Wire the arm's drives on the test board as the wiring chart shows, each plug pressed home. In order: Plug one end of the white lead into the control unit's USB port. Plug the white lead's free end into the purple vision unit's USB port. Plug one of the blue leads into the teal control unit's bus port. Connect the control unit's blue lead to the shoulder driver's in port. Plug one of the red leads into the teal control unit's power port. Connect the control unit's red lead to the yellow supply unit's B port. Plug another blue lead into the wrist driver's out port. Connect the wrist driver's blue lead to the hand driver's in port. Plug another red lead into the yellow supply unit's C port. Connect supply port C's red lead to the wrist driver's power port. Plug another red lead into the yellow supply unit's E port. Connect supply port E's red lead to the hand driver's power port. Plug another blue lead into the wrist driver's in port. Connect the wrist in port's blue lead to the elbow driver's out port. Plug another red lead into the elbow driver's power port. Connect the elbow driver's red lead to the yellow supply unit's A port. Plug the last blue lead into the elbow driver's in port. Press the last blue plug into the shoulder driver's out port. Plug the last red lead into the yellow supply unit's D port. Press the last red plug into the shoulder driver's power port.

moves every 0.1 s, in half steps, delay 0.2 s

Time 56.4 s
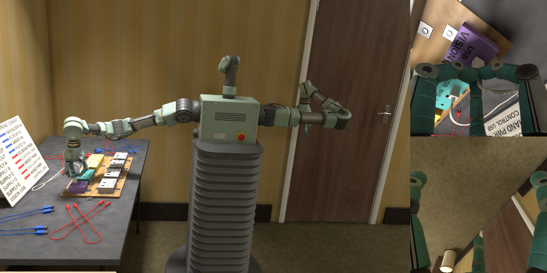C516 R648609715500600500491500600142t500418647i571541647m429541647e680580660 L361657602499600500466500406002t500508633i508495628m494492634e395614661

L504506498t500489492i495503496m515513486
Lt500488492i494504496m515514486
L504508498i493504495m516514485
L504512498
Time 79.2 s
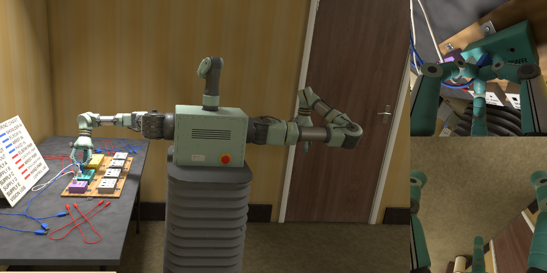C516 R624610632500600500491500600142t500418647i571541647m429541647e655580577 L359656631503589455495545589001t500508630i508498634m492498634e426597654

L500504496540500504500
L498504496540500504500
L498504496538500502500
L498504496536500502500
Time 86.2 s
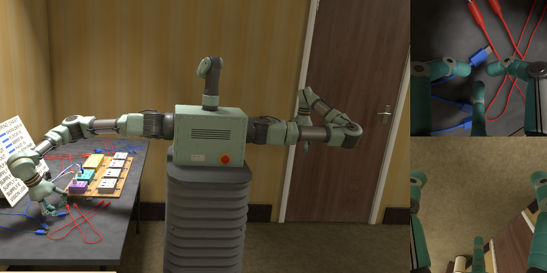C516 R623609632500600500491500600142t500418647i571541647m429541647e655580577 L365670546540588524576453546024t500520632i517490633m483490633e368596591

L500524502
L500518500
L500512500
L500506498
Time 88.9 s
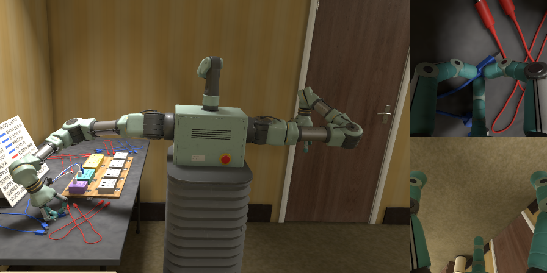C516 R623610632500600500491500600142t500418647i571541647m429541647e655580577 L365677547540589524576454546010t500516630i510495633m490495632e369599591

L500462500
L502446500t500498500m504502498
L502440498
L502454498
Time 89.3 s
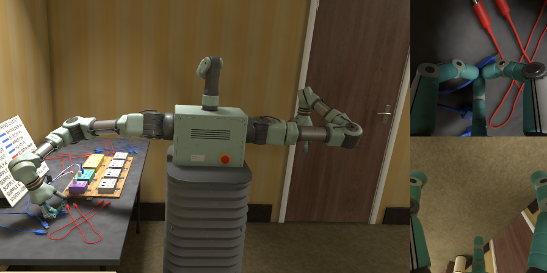C516 R623609632500600500491500600142t500418647i571541647m429541647e655580577 L364673547540589524576454546007t500514631i508496632m490495631e369597592

Li495502498m505502498
Li495502497
Lt500499500
Lt500498500
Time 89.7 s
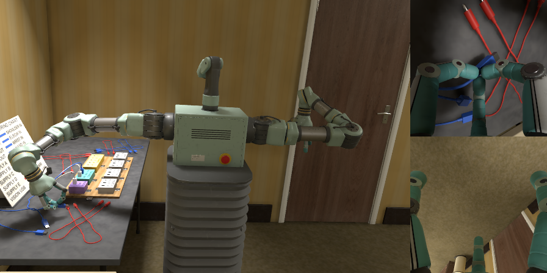C516 R623609632500600500491500600142t500418647i571541647m429541647e655580577 L365665547539589524576454546006t500512631i509496632m491495632e369593594

L500492498t500497499i493502496m506502496
L500464498t500496498i491504494m509504494
L500430498t500496498i490504493
L502406500m510504494
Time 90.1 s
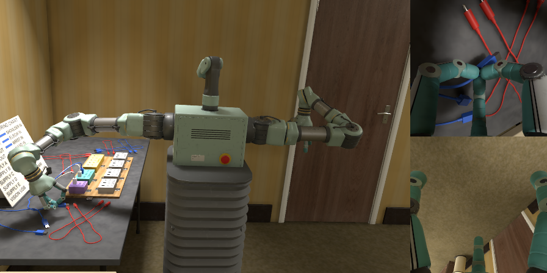C516 R623609632500600500491500600142t500418647i571541647m429541647e655580577 L365665547540589524576454546004t500511631i508497632m491496632e369593594

L502400500t500497499i489503493
L502408498m510504493
L502426496i489504493
L502454496m511504493
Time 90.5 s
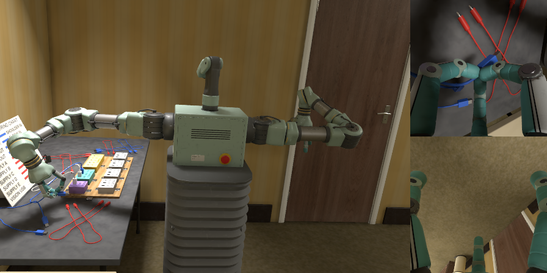C516 R623609632500600500491500600142t500418647i571541647m429541647e655580577 L365650547539589523576454546002t500509630i508498632m491497632e369586596

hold
hold
Lt500496498
Li488504492
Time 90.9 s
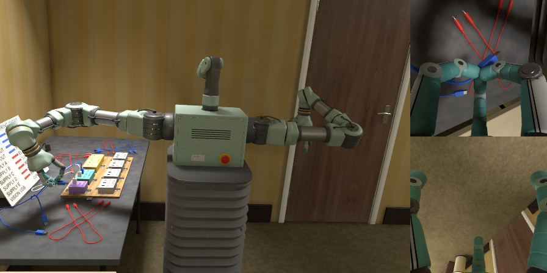C516 R623609632500600500491500600142t500418647i571541647m429541647e655580577 L365640547539589524576454546001t500509630i508498633m491498633e369581597

hold
B500493500
B500480499
L506494500 B500465499
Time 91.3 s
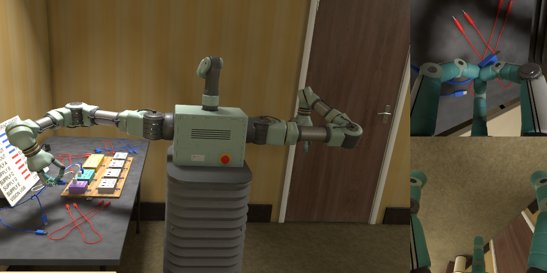C516 R623609632500600500491500600142t500418647i571541647m429541647e655580577 L365641547540589524576454546001t500508630i508498633m491498633e369581596

B500453498
B500447498
B499449498
B499457499
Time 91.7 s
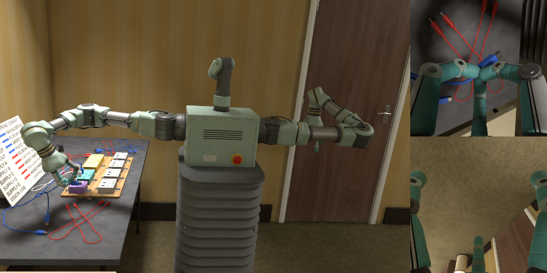C516 R640609633500600500491500600142t500418647i571541647m429541647e669580577 L381640549540589524576454546001t500508630i508498633m491497633e382581599

B500470499
B500487499
hold
hold
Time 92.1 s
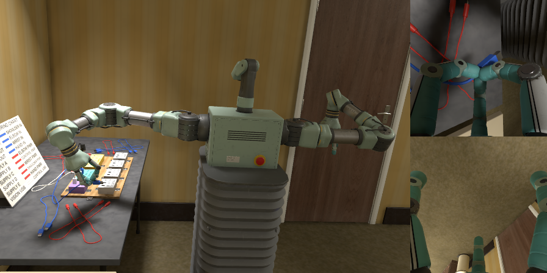C516 R658610634499600500491500600142t500418647i571541647m429541647e687580579 L398640551539589523577454545001t500508630i508498633m491498633e401581600

hold
hold
hold
hold
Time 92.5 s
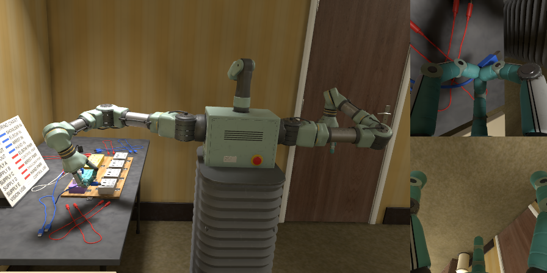C516 R655609634500600500492500600142t500418647i571541647m429541647e688580579 L396641551540589523576454545001t500508630i508498633m491498633e401581600

hold
hold
hold
L500498532486488504500
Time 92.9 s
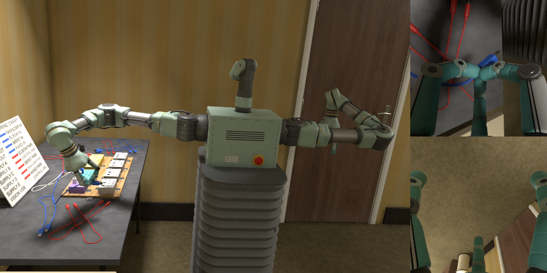C516 R656610634500600500492500600142t500418647i571541647m429541647e688580579 L397640551540589523576454545001t500508630i508498633m491498633e402581600

L498496566472476506500
L498496592462468510500
L498496596460464512500
L498496596460464514500
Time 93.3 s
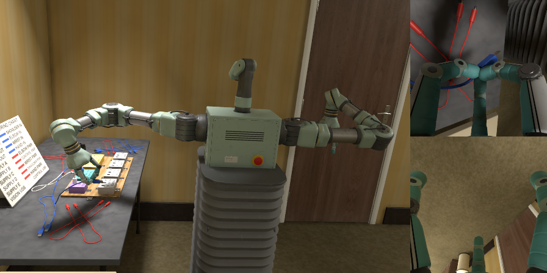C516 R656609633500600500492500600142t500418647i571541647m429541647e688580579 L396641558536592517573461557001t500508630i508498633m491498633e404581608

L496496596462462514500
L496498594464462516500e594514608
L496498596466462520500e598516598
L496498596466462522500e604518590
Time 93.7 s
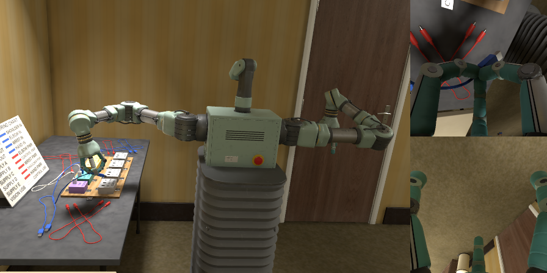C516 R656609634500600500492500600142t500418647i571541647m429541647e688580579 L395640576525597500559485579001t500508630i508498633m491498633e418582630

L496498598468462522500e606518580
L496498596468462524500e604518568
L496500596470462526500
L494500596470462528500
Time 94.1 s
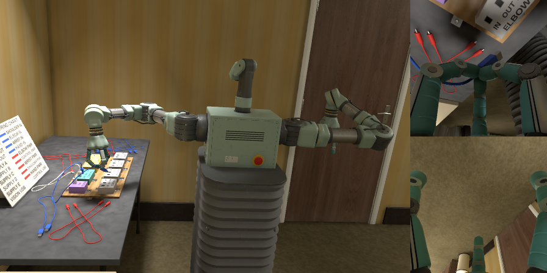C516 R656609634500600500491500600142t500418647i571541647m429541647e688580579 L394640594513598483538510592001t500508630i508498633m491497633e437585647

L494500596472462530500
L494502596474464532500
L496508594474464532500
L496518590476466534500
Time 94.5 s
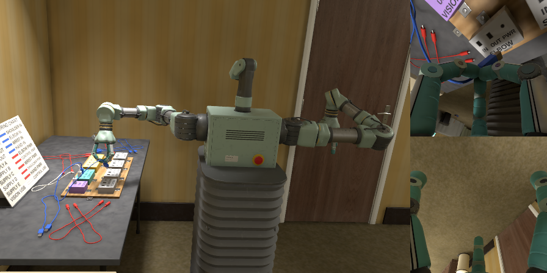C516 R656610634500600500491500600142t500418647i571541647m429541647e688579578 L393641611502594467511533594001t500508630i508498633m491497633e455588656

L496530582478468532500
L496544558486480522500
L496548532494490510500
L498536510
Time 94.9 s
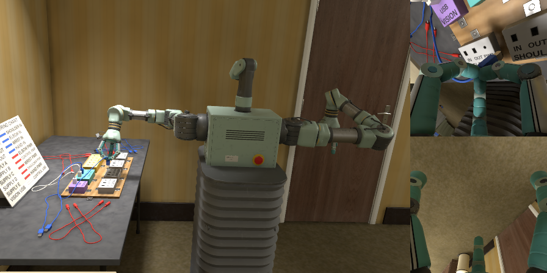C516 R657610634500600500491500600142t500418647i571541647m429541647e688579578 L393644627491587452484546587001t500508630i508498633m491497633e467594659

hold
L500502498502500500500
L500498498
hold
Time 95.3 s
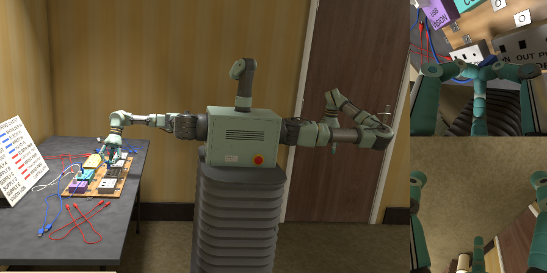C516 R656609634500600500491500600142t500418647i571541647m429541647e688579578 L392650630490586451481547586001t500508630i508498633m491497633e468598659

L498500498
L498510500492498500500
L496520502484494500500
L498524504482494500500
L498518502488496500500
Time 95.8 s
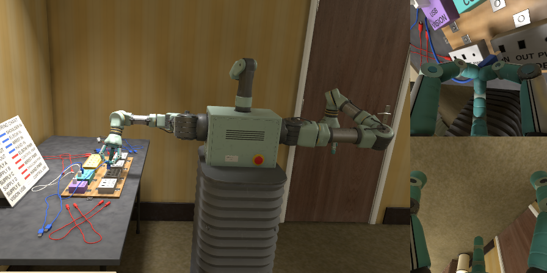C516 R657610634500600500492500600142t500418647i571541647m429541647e688579578 L392651630490586450481548586001t500508630i508498633m491497633e468599659

L500512498494498500500
L502508494
L502506494
L504506494
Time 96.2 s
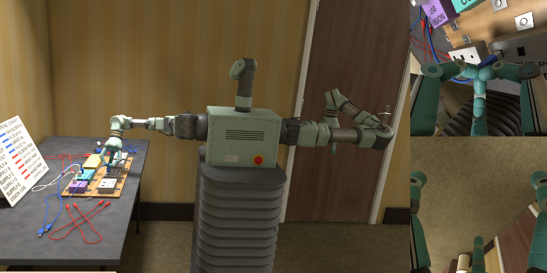C516 R656610634500600500491500600142t500418647i571541647m429541647e688579578 L392654631492581442478555581001t500508630i508498633m491497633e466602658

L504506494
L504504494
L502506496
L500506496500500498500m511504492
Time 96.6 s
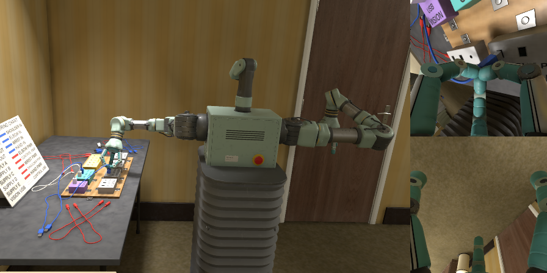C516 R656610634500600500491500600142t500418647i571541647m429541647e688579578 L393656630492581442478555580001t500508630i508498633m491498633e467603658

L494504502500500490500
L488502508502500480500
L484502512504500476500
L486502514504500478500
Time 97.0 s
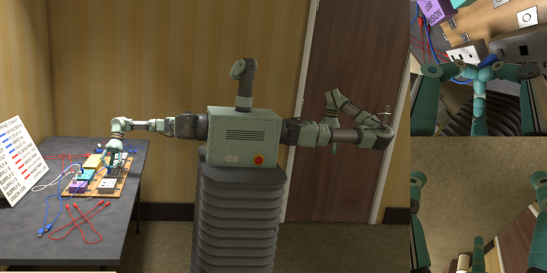C516 R657610634500600500491500600142t500418647i571541647m429541647e688579578 L394656630493581442479556580001t500508630i508497633m491497633e466603658

L488504516502500484500
L492506516504500490500
L494506510516500496500
L498506502528500500500
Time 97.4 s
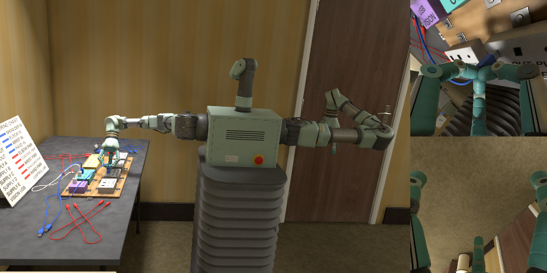C516 R656610634500600500491500600142t500418647i571541647m429541647e688579578 L392656632504582443486557581001t500507630i508497633m491496633e457598656

L498504496536500504500
L498502498538500506500
L498502498540500504500
L498504498540500504500
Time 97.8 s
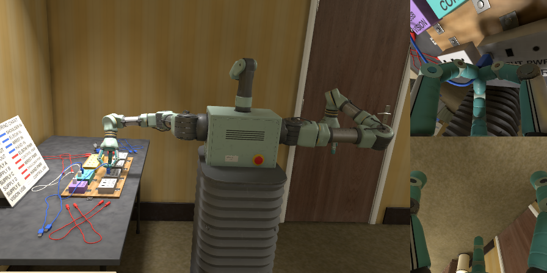C516 R657610634500600500492500600142t500418647i571541647m429541647e688579578 L391657633505589454487546588001t500508630i508497633m491497633e457595656

L498504496540500504500
L498504496538500504500
L498504496538500504500
L498504496536500504500
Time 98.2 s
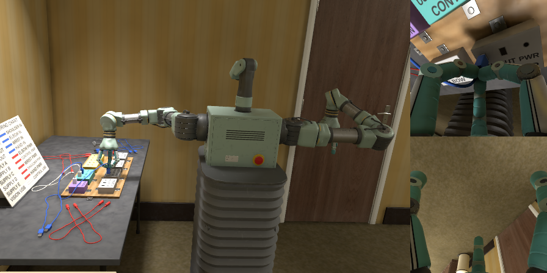C516 R657610634500600500491500600142t500418647i571541647m429541647e688579578 L391657633503597477486523596001t500508630i508497633m491497633e458591657

L498504498526500504500t500496498
hold
hold
hold
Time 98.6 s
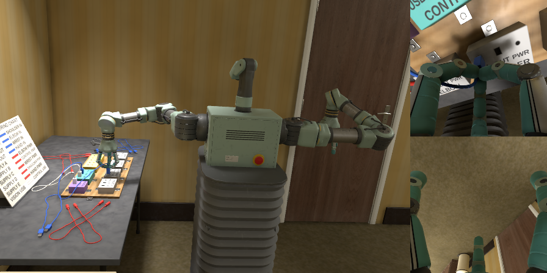C516 R657610634500600500491500600142t500418647i571541647m429541647e688579578 L391657633500600498485502599001t500508631i508498633m491497633e456586657

L500506502t500495496i486506490m513505491
Lt500493495i484507487m516507488
L500510502502502498500i483507487
L500512502t500492495
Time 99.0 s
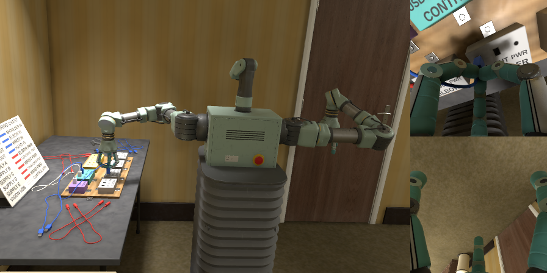C516 R657610634500600500491500600142t500418647i571541647m429541647e688579578 L391657634499600499485500599001t500508631i508498633m491497633e456586657

L500516502
L498522502
L498526500
L498524500
